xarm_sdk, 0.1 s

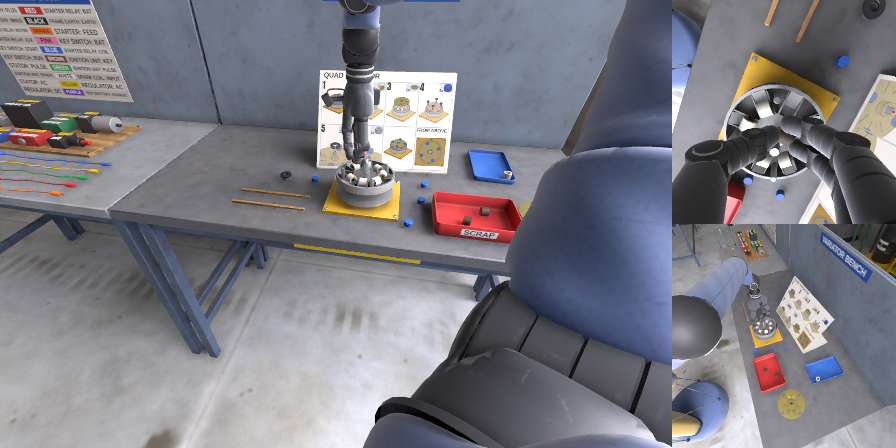R 607 -590 137, 2 -2 -100, 85 -52 3, 4, tips 0 -16 176, 15 6 176, -15 16 178. Base. Head -43 39. Camera 117 -66 482, 57 -53 -63, -68 -73 0
arm.set_servo_cartesian([606.5, -589.9, 136.6, 178.1, 0.4, 58.6])
arm.set_gripper_position(24)
arm.move_thumb(0.0, -15.8, 176.1)
arm.move_index(15.2, 5.5, 176.2)
arm.move_middle(-15.2, 16.2, 178.4)
base.move(0.0, 0.0, 0.0)
head.move(-42.9, 38.8)

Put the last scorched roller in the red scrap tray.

arm.set_servo_cartesian([606.2, -589.7, 142.3, 178.1, 0.4, 58.6])
arm.set_gripper_position(0)
arm.move_thumb(0.0, -6.8, 172.1)
arm.move_index(15.2, 4.1, 175.8)
arm.move_middle(-15.2, 4.4, 173.4)
